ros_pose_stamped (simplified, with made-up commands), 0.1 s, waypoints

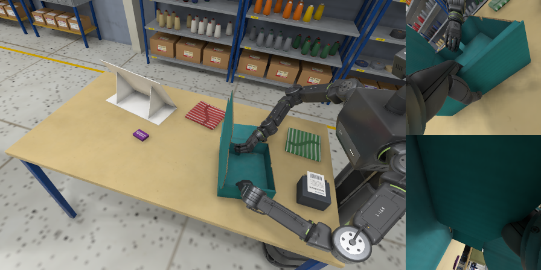R 529 -115 45, 85 -9 -52, 11 99 0, 0, tips 9 33 103, 19 43 106, 3 43 105, -11 43 101, -25 42 92. L 507 136 37, 0 -5 -100, 1 100 -5, 18, tips 13 -24 104, 18 -54 105, 3 -54 105, -10 -55 102, -24 -57 92. Base. Camera 732 633 906, -2 -70 -72, -100 -4 7
right_pose: {position: {x: 0.5292, y: -0.1146, z: 0.0446}, orientation: {x: 0.047, y: 0.870, z: -0.025, w: 0.491}}
right_gripper: {position: 0.0000}
right_thumb: {thumb_x: 0.0090, thumb_y: 0.0327, thumb_z: 0.1034}
right_index: {index_x: 0.0186, index_y: 0.0433, index_z: 0.1059}
right_middle: {middle_x: 0.0028, middle_y: 0.0431, middle_z: 0.1050}
right_ring: {ring_x: -0.0105, ring_y: 0.0428, ring_z: 0.1011}
right_little: {little_x: -0.0253, little_y: 0.0418, little_z: 0.0922}
left_pose: {position: {x: 0.5066, y: 0.1364, z: 0.0372}, orientation: {x: 0.006, y: 1.000, z: -0.023, w: 0.001}}
left_gripper: {position: 0.0175}
left_thumb: {thumb_x: 0.0128, thumb_y: -0.0242, thumb_z: 0.1040}
left_index: {index_x: 0.0183, index_y: -0.0542, index_z: 0.1048}
left_middle: {middle_x: 0.0026, middle_y: -0.0544, middle_z: 0.1053}
left_ring: {ring_x: -0.0101, ring_y: -0.0553, ring_z: 0.1019}
left_little: {little_x: -0.0236, little_y: -0.0567, little_z: 0.0916}
base: {forward: 0.0000, left: 0.0000, turn_left: 0.000}

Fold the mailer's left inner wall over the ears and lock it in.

right_pose: {position: {x: 0.5308, y: -0.1162, z: 0.0388}, orientation: {x: 0.049, y: 0.869, z: -0.027, w: 0.491}}
right_thumb: {thumb_x: 0.0137, thumb_y: 0.0528, thumb_z: 0.0944}
right_index: {index_x: 0.0166, index_y: 0.0313, index_z: 0.1009}
right_middle: {middle_x: 0.0029, middle_y: 0.0401, middle_z: 0.1031}
right_ring: {ring_x: -0.0104, ring_y: 0.0420, ring_z: 0.1007}
right_little: {little_x: -0.0256, little_y: 0.0406, little_z: 0.0920}
left_pose: {position: {x: 0.5047, y: 0.1375, z: 0.0295}, orientation: {x: 0.006, y: 0.998, z: -0.060, w: -0.002}}
left_gripper: {position: 0.0174}
left_thumb: {thumb_x: 0.0128, thumb_y: -0.0236, thumb_z: 0.1045}
left_index: {index_x: 0.0173, index_y: -0.0542, index_z: 0.1048}
left_middle: {middle_x: 0.0036, middle_y: -0.0533, middle_z: 0.1052}
left_ring: {ring_x: -0.0102, ring_y: -0.0545, ring_z: 0.1012}
left_little: {little_x: -0.0235, little_y: -0.0562, little_z: 0.0915}
base: {forward: -0.0001, left: -0.0002, turn_left: 0.001}
